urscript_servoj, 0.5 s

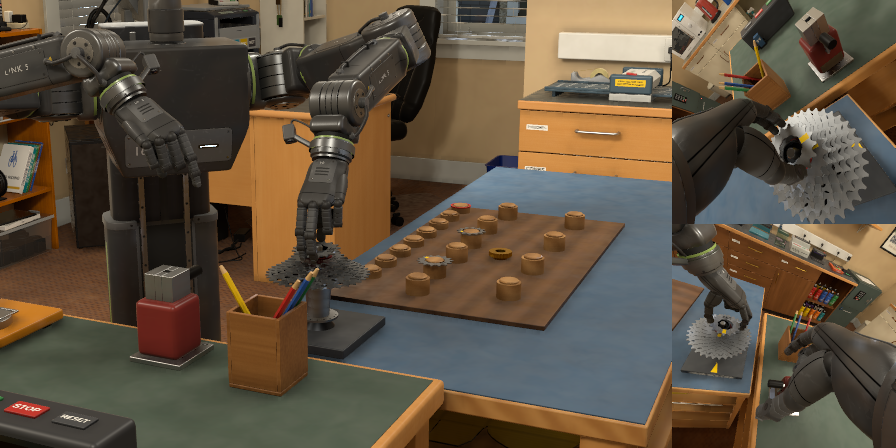R joints 98 43 -81 95 90 -64 37, 573 -91 247, -11 27 -96, 92 39 0, 48, tips 12 -2 105, 12 80 105, 5 37 62, -8 34 55, -18 32 50. L joints 111 28 -119 80 106 -47 11, 616 94 144, -10 8 -99, -79 60 13, 56, tips 15 -13 105, 18 -82 104, 3 -82 106, -9 -34 55, -18 -33 50. Torso joints 705. Base. Camera 1987 -366 557, -91 32 -26, 34 94 -1
servoj([1.7078, 0.7433, -1.4198, 1.6527, 1.5767, -1.1088, 0.6474]) # right
rq_move(103) # right
set_thumb([0.012, -0.002, 0.105]) # right
set_index([0.012, 0.080, 0.105]) # right
set_middle([0.005, 0.037, 0.062]) # right
set_ring([-0.008, 0.034, 0.055]) # right
set_little([-0.018, 0.032, 0.050]) # right
servoj([1.9348, 0.4861, -2.0685, 1.3997, 1.8511, -0.8122, 0.1841]) # left
rq_move(77) # left
set_thumb([0.015, -0.013, 0.105]) # left
set_index([0.018, -0.082, 0.104]) # left
set_middle([0.003, -0.082, 0.106]) # left
set_ring([-0.009, -0.034, 0.055]) # left
set_little([-0.018, -0.033, 0.050]) # left
set_torso([0.705])
set_base([0.000, 0.000, 0.0000])

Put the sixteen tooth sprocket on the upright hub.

set_little([-0.017, 0.033, 0.049]) # right
servoj([1.9095, 0.5079, -2.0315, 1.3931, 1.8804, -0.8282, 0.0588]) # left
rq_move(124) # left
set_thumb([0.015, -0.016, 0.105]) # left
set_index([0.018, -0.081, 0.105]) # left
set_middle([0.003, -0.080, 0.107]) # left
set_ring([-0.009, -0.034, 0.056]) # left
set_base([0.000, 0.000, -0.0003])
